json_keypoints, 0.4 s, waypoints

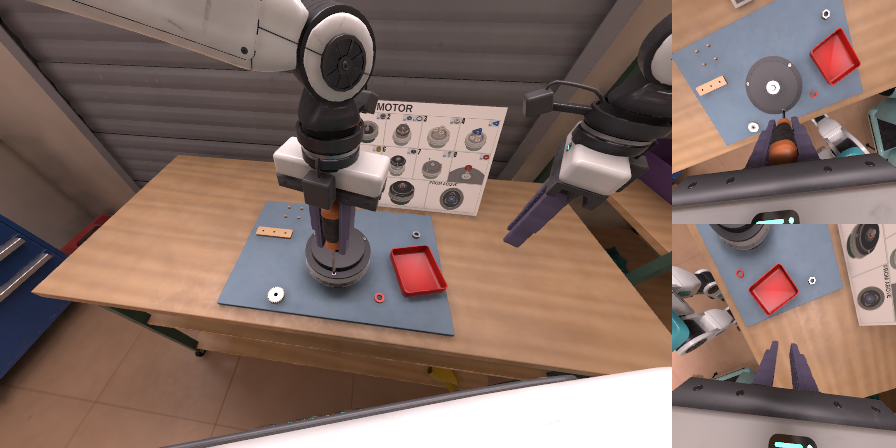R 342 -353 209, 0 0 -100, 69 -72 -1, 22. L 371 -38 205, 0 -1 -100, -50 -87 0, 29. Base. Head -8 49. Camera 147 -11 509, 65 -9 -75, -14 -99 0
{"right": {"points": [342.3, -353.2, 329.5, 327.3, -337.7, 209.6, 356.4, -367.9, 209.4]}, "left": {"points": [370.9, -37.4, 324.6, 359.0, -59.2, 204.7, 383.4, -17.2, 204.5]}, "base": [0.0, 0.0, 0.000], "head": [-0.143, 0.855]}

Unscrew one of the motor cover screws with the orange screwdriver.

{"right": {"points": [342.2, -353.5, 329.3, 327.2, -337.9, 209.4, 356.3, -368.2, 209.2]}, "left": {"points": [370.3, -38.8, 323.7, 374.2, -48.4, 203.7, 367.7, -29.5, 203.6]}, "base": [-0.1, 0.0, 0.000]}
